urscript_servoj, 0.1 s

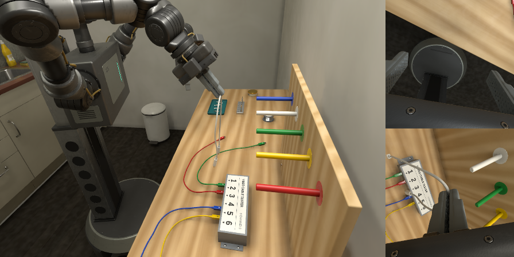R joints -16 137 30 109 -59 12 66, 550 -438 353, 57 -14 -81, 78 -19 59, 2. L joints 138 -4 -120 99 -49 43 -164, 457 -9 226, 0 0 -100, 0 -100 0, 110. Torso joints 628. Base. Camera 495 -1017 604, -3 85 -53, 100 -2 -9
servoj([-0.2735, 2.3981, 0.5265, 1.9009, -1.0347, 0.2141, 1.1605]) # right
rq_move(250) # right
servoj([2.4118, -0.0681, -2.0947, 1.7248, -0.8485, 0.7441, -2.8668]) # left
rq_move(0) # left
set_torso([0.628])
set_base([0.000, 0.000, 0.0000])

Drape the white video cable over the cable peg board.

rq_move(254) # right
